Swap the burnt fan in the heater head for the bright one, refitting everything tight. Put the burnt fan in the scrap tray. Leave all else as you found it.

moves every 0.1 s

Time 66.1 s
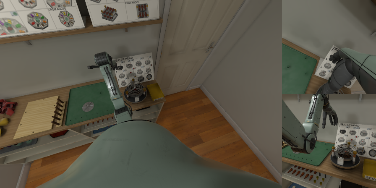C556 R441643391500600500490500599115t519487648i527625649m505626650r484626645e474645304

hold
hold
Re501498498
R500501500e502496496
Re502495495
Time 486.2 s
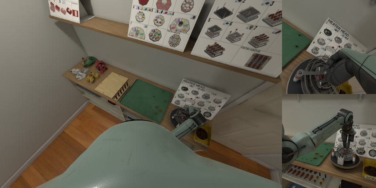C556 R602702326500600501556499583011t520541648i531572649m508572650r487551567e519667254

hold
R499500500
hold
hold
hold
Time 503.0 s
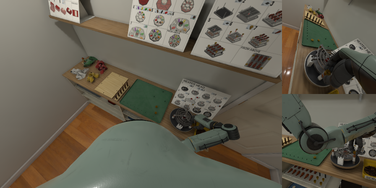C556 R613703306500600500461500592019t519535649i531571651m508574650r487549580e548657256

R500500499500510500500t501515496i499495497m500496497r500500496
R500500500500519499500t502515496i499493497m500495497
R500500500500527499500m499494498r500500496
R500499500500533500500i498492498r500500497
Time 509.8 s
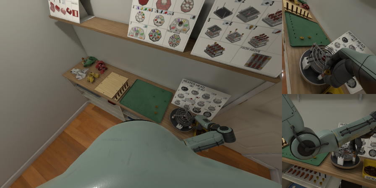C556 R613703306499600500493500600018t519537648i531573650m508574649r487549577e541661254

R499500500500535499500t502511497i499494498m500495498r500500497
R499499500500536500500t503512497i499493498m500494498r500500497
R499500500500537500500t503513497r500500497
R499500501500536499500r500500497
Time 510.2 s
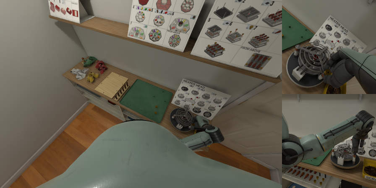C556 R613703306499600500547501588017t519537648i531573650m508573649r487549573e526666251

R499499500500534499500r500501497
R499500500500533499500
R500500501500533499500r500501497
R500500501500532499500
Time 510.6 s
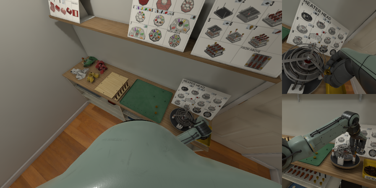C556 R613703306500600501584500555017t519537648i531573650m508573649r487550569e516668250

R500500501499531499500
R500500501499531500500r500502498
R500500501500532500500
R500500501500532500500
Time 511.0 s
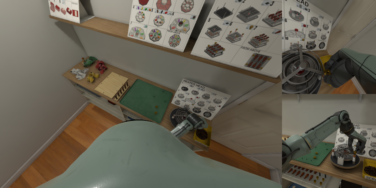C556 R613703306500600501600500510017t519537648i531573650m508573649r487552567e514668251

R500500501499532500500
R500500501499534500500
R500500501499536500500
R500500501499536500500
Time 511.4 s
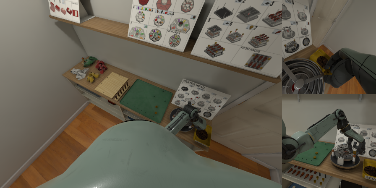C556 R613703306501600501591500458017t519537648i531573650m508573649r487552567e519667258

R501500500499535501500
R501500500499530501500
R500500500499523501500
R500500500499513501500t504514497i498493498m500496499
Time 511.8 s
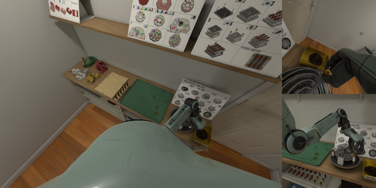C556 R613703306501600500567500426017t519537648i531572650m508573649r487552567e527663267

hold
hold
R500500500500500500500
hold
Rt502510497i499494498m500497499
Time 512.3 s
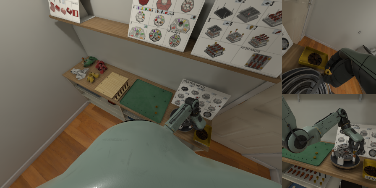C556 R613703306500600500566500425017t519537649i530573650m508573650r487552567e528663268

Rt501503499i500498499m500499499
R500500500500498500500t500499500i500501500m500501500
R500500500500490500500
R500500500500481500500t500499500i500501500m500501500
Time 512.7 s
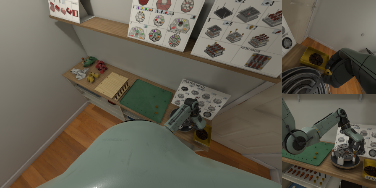C556 R613703306500600500574500432021t519535649i531574650m508574650r487552567e527663267

R500500500500473500500i500501500m500501500
R500500500500467500500t500497500i500503500m500503500
R500500499500464500500t500495500i500507500m500506500r500498504
R499500499501464500500t500497500i500506500r500497507
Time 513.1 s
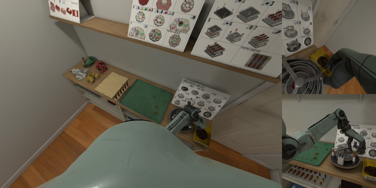C556 R613703306500600499597500476029t519531649i531579650m508579650r487551569e519667258

R500500499501465500500i500503500r500497509
R500500500501466499500r500499507
R500500500501467499500r500500505
R500500500501468500500r500500503
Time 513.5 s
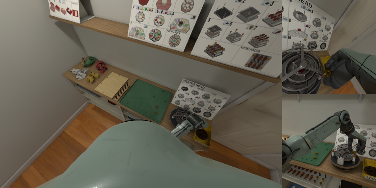C556 R613703306500600499596500527031t519531649i531581650m508581650r487549578e514668251

R500500499501469500500
R500500499501469500500r500500501
R500500500500468500500
R500500500500468500500
